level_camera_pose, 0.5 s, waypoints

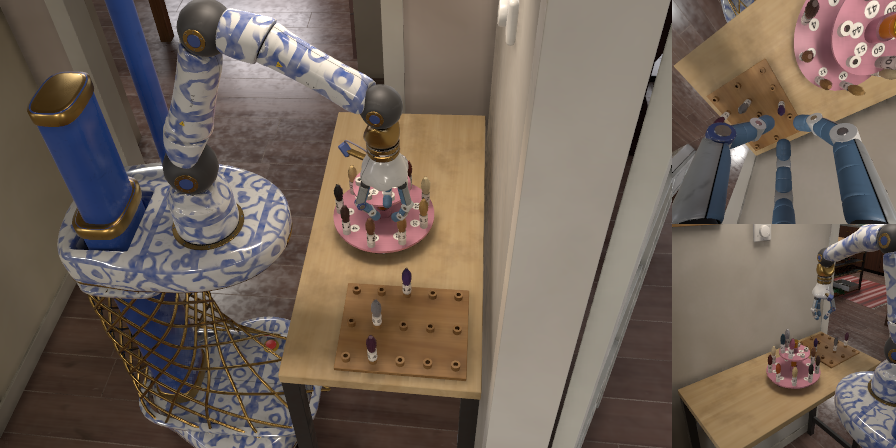R 11 1013 983, 0 100 0, 92 0 38, 26, tips 0 -21 146, 19 10 146, -19 10 147. Base. Camera 2070, -6 73 68, 100 9 0
R503753496500600500592500538026t500500500i500500500m500500500 B500500500

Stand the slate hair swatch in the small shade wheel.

R496763471500600500594500534026t500501500m501500500
